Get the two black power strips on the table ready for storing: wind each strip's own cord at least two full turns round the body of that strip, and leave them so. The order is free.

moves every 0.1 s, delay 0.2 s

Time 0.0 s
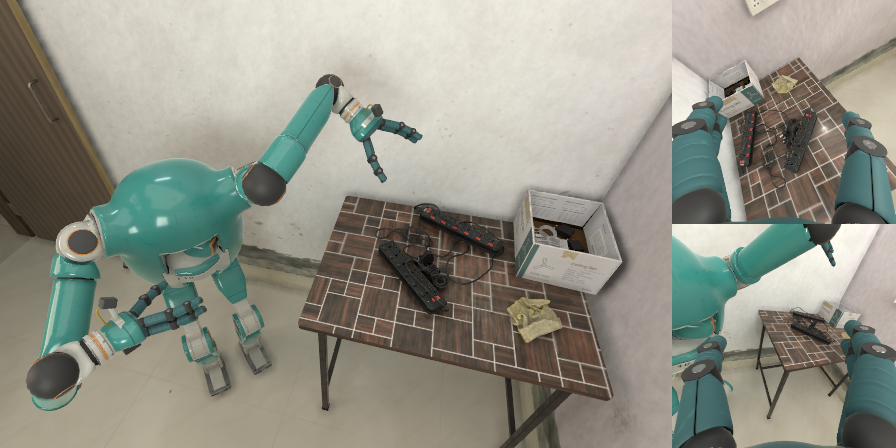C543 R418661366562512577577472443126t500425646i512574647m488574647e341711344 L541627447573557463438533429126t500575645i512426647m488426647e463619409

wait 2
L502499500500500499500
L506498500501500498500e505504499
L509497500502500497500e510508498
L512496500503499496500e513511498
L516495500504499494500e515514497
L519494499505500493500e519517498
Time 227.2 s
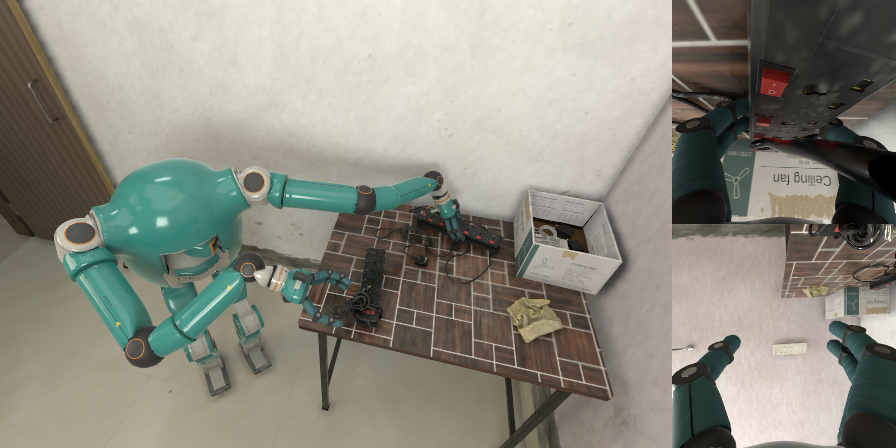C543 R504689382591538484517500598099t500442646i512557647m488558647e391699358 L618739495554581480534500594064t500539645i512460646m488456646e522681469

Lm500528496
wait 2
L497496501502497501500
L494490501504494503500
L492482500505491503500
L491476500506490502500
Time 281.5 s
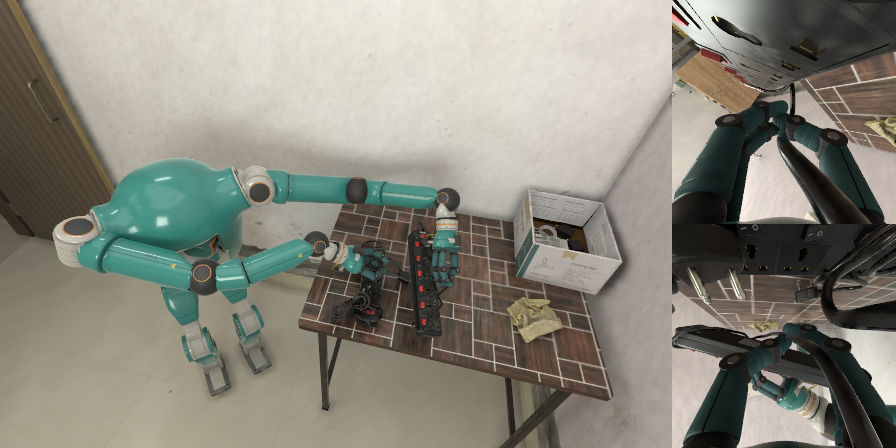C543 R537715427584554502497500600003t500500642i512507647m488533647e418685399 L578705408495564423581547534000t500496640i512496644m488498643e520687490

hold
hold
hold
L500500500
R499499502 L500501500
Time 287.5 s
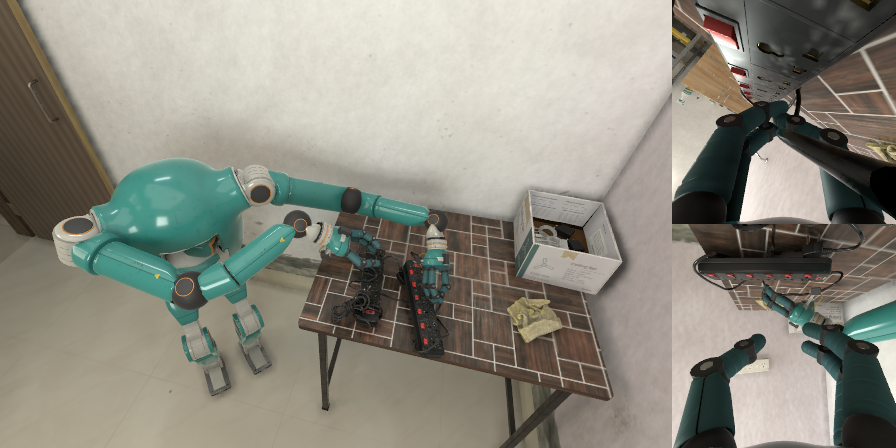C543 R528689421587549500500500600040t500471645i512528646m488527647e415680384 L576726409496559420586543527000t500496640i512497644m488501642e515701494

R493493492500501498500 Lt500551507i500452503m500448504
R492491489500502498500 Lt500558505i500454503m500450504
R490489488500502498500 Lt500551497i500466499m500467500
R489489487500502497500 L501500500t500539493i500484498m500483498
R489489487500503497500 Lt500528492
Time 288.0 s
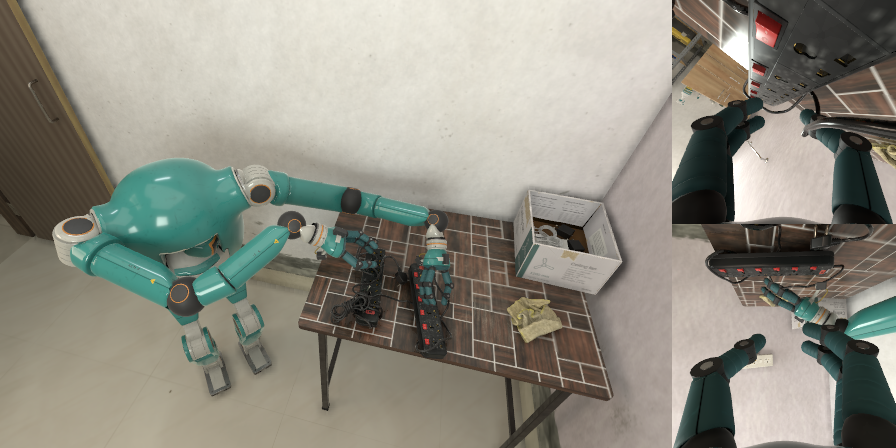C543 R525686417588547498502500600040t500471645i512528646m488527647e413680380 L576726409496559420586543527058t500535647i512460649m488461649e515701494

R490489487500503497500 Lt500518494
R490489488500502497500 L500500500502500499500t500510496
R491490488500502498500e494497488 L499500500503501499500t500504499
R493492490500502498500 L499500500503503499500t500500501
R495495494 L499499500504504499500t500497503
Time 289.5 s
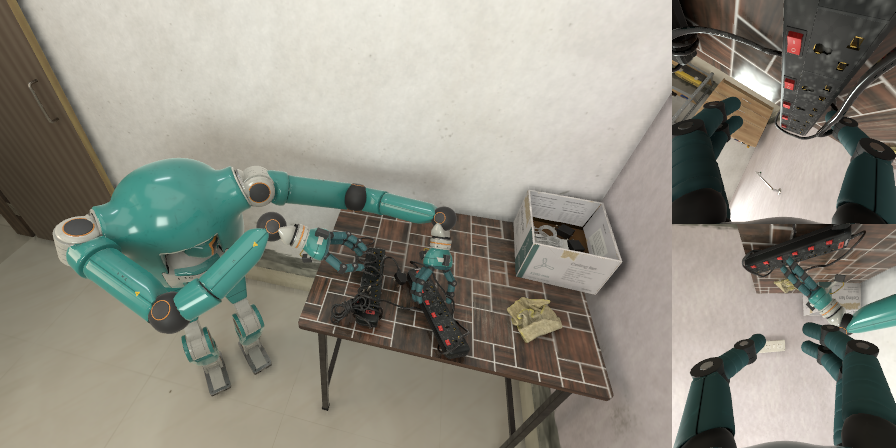C543 R516677407591540492509500600040t500471645i512528646m488527647e407680369 L573724410486575435593533518094t500556646i512445647m488445647e519692488

L496498500506506498500
L497498500506506499500t500501500
L497498500506506499500
L497498500506505499500t500501499
L497498500505504499500t500501499
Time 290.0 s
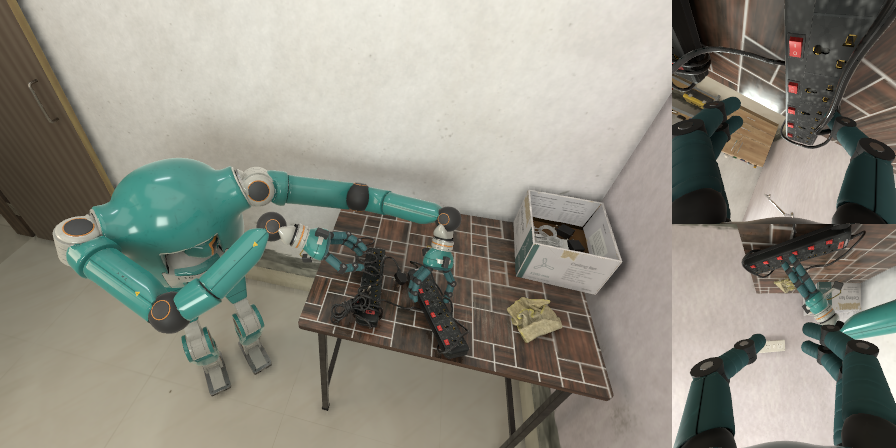C543 R516677407591540492509500600040t500471645i512528646m488527647e407680369 L570724410481582446595529511093t500555646i512445647m488445647e521688483

L497499499504503499500t500501499
L498499499503503499500
L499499500502503499500
hold
L499500500
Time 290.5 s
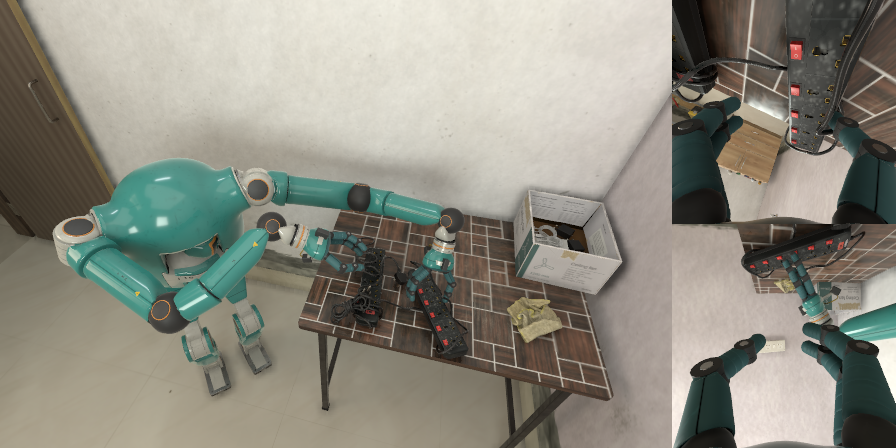C543 R516677407591540492509500600040t500471645i512528646m488527647e407680369 L569723410479587455596526506095t500557645i512445647m488445647e521685479

hold
hold
Lt500500501
R499501500 L501500500500500499500
R497501500 L503502499499498495500
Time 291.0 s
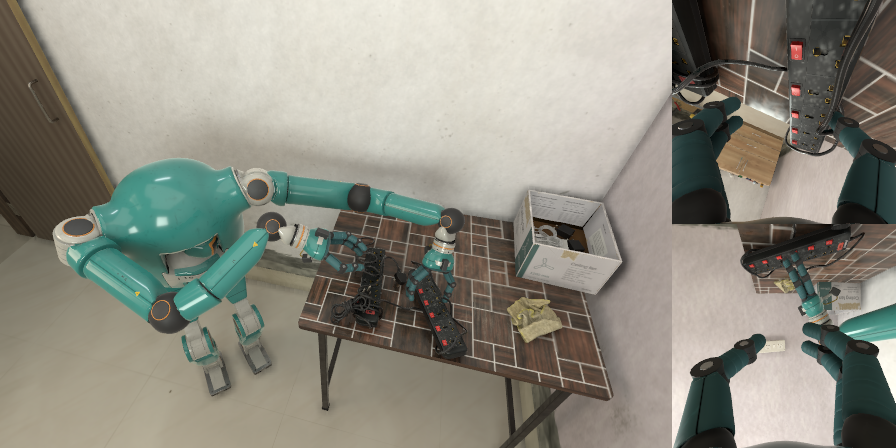C543 R516677407591540492509500600040t500471645i512528646m488527647e407680369 L569723410479587456596526505095t500557645i512445647m488445647e521685479

R494502500500500499500 L504504498498497491500t500499500
R490504500500499498500 L505505499497496489500
R486506500500498498500 L505505498497496489500
R483506500500498498500 L505505497497496489500
R480507500500498497500 L505505498497497489500e497501517
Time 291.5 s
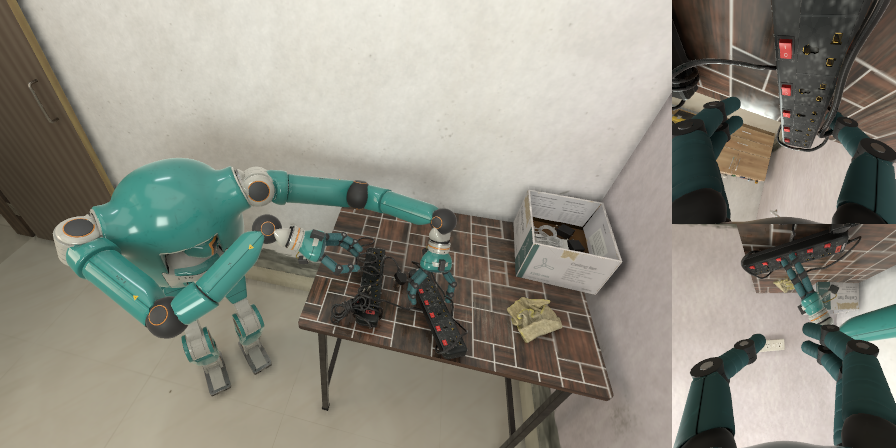C543 R513678407592538493508499600040t500471645i512528646m488527647e405683368 L571725410493588453599513510095t500556646i512445647m488445647e521687485

R479508500500498497500 L504505498497497490500
R478509500499498497500 L504506498498497492500
R478509500499498498500 L503508498498498494500t500501500
R480508499500498498500 L503510498
R482507500500498498500 L502512498
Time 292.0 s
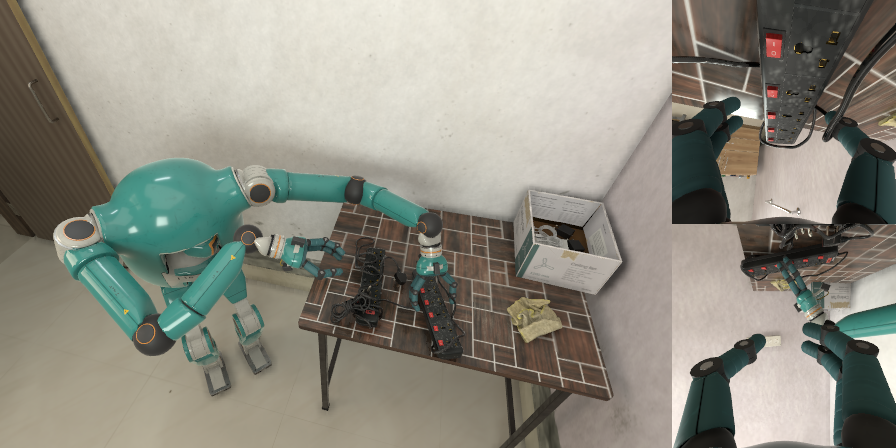C543 R501682407594534497504500600040t500471645i512528646m488527647e398691361 L574728408511585449599496515094t500556646i512445647m488445647e519689493

R485506500500498498500 L501513497
R489505500 L501513498
R493503500500499499500 L501512498
hold
L500503500
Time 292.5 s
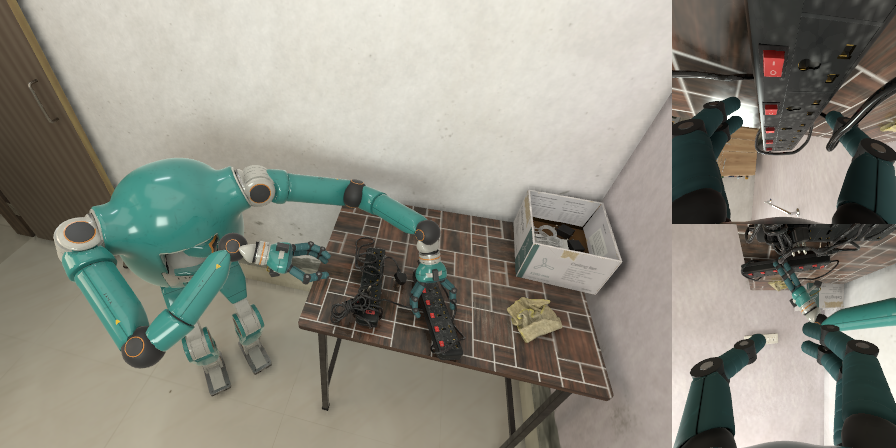C543 R493685407595531500500500600040t500471645i512528646m488527647e391697357 L575735407513584448599495516095t500557646i512445647m488445647e518692493

hold
hold
R500500500 L501501500t500496500i500503500m500504500
L502502499500501502500t500495500i500504500m500505500
L504502499500503503500t500495500m500505500
L504502499499504504500i500504500m500505500
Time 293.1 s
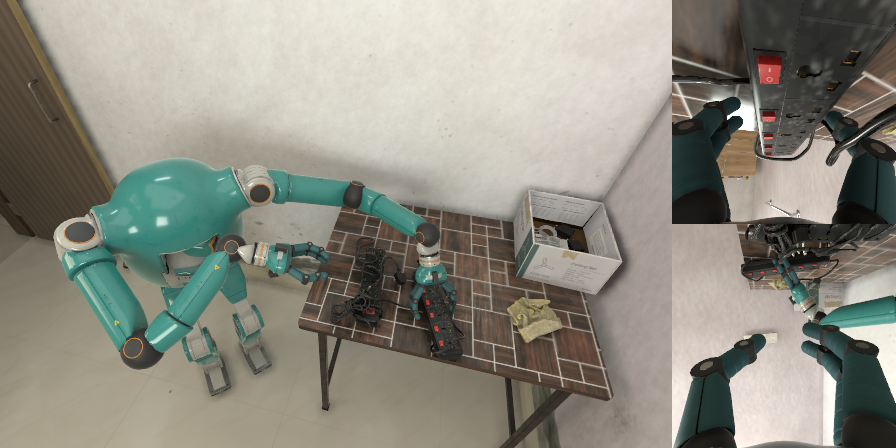C543 R492686407595530500500500600040t500471645i512528646m488527647e390697357 L575736407513584448599495516094t500556646i512445647m488445647e518693492

L503503499499503504500t500498500i500504500m500505500
L502503499500502503500i500504500m500505500
Lt500497500i500504500m500505500
L500500500500501500500t500497500i500504500m500505500
Lt500496500i500504500m500505500
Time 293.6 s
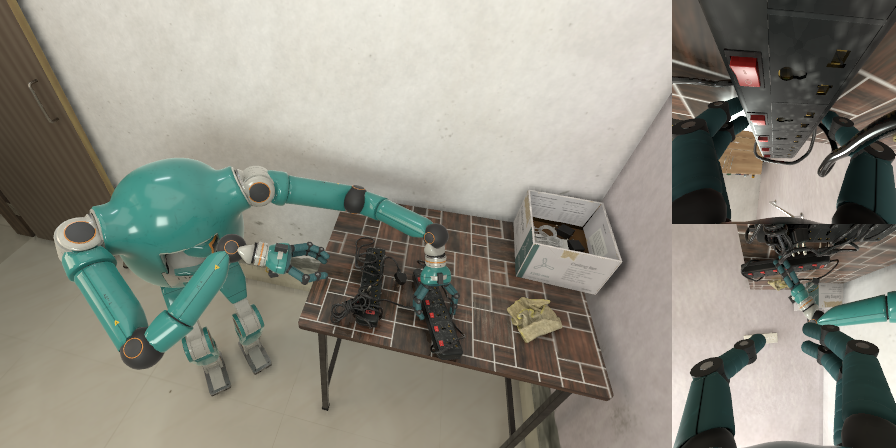C543 R492686407595530500500500600040t500471645i512528646m488527647e390697357 L576738406504585447599502511082t500551646i512451647m488453647e518694487

Lt500497500i500505500m500505500
Lt500497500m500505500
Lt500497500i500505500m500501500
Lt500496500i500505500m500499500
Lt500496500i500505500m500499500
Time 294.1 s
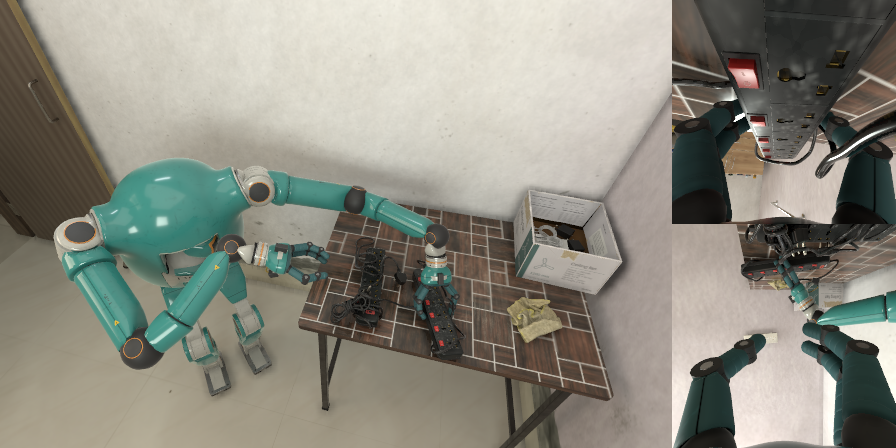C543 R492686407595530500500500600040t500471645i512528646m488527647e390697357 L576738406504585447600502510072t500547646i512457647m488458647e518694487

Lt500495500i500500499
Lt500495500
Lt500495500
Lt500495500i500505500m500505500
Lt500483497i500515499m500514499
Lt500472493i500524497m500523496
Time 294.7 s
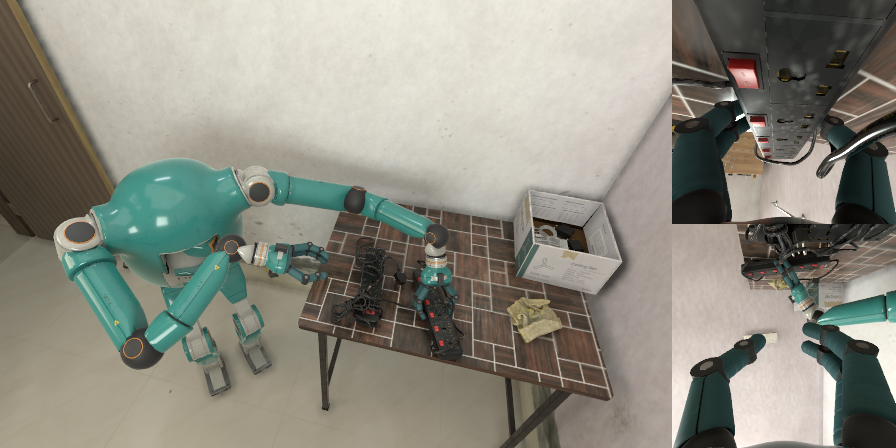C543 R492686407595530500500500600040t500471645i512528646m488527647e390697357 L576738406504585447600502510065t500540646i512458646m488458647e518694487

Lt500469491i500526495m500525495
Lt500469491m500525495
L500499500
L497494501498499499500
L493488502497499498500
L491482502496499498500
L490479502495499498500
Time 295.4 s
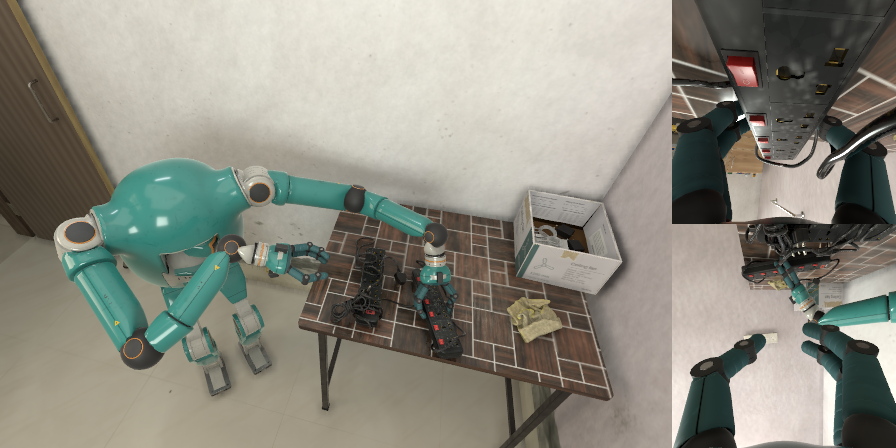C543 R493686407595530500500500600040t500471645i512528646m488527647e390697357 L576736407505584446599501510062t500539645i512460646m488460647e518694488

L488476503495499498500
L487473504495499497500
L485471504494498497500
L484470505493498497500
L484469505494498497500
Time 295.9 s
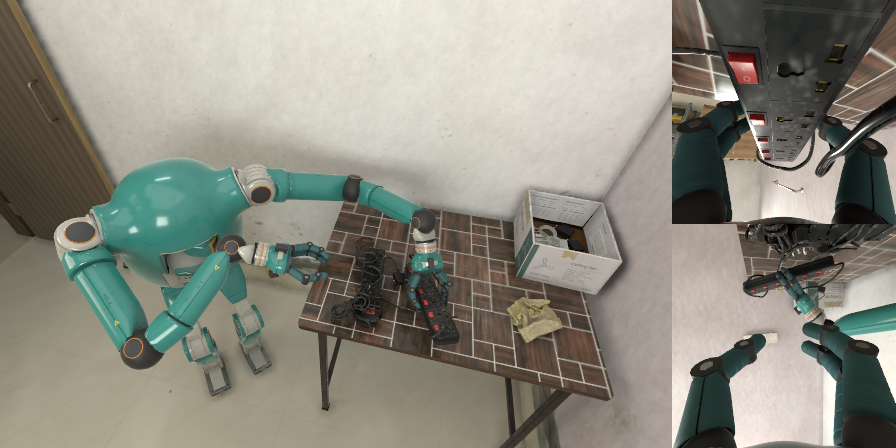C543 R493686407595530500500500600040t500471645i512528646m488527647e390697357 L570724408511578438599497513062t500539645i512460646m488460647e516692499

L484469505494497497500
L484468505494497496500
L484468505495497496500
L485467505495496497500
L485468505495496497500
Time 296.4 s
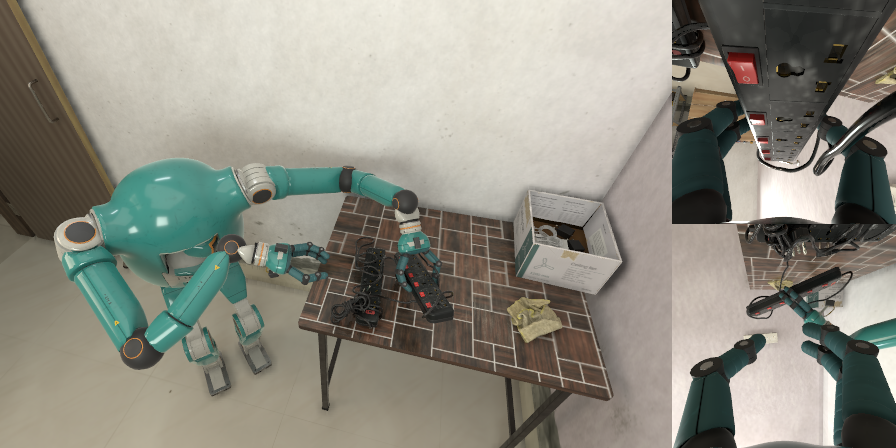C543 R493686407595530500500500600040t500471645i512528646m488527647e390697357 L561707411519569430598492519062t500539645i512460646m488460647e512690510

L485469505496496496500
L486470505496496497500
L486471504496497497500
L488473504497497497500
L489476504498497498500
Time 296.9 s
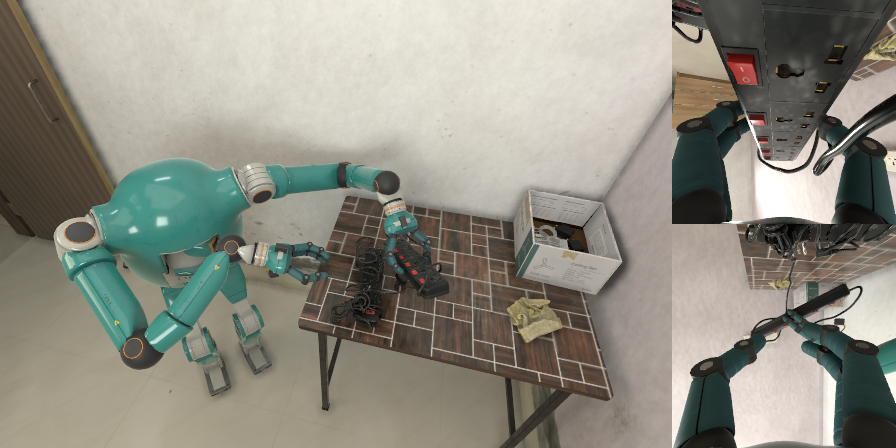C543 R493686407595530500500500600040t500471645i512528646m488527647e390697357 L554689414530561427595488528062t500539645i512460646m488460647e510690516

L490479503498497498500
L492482503498497498500
L493485502498498498500
L496491501
hold
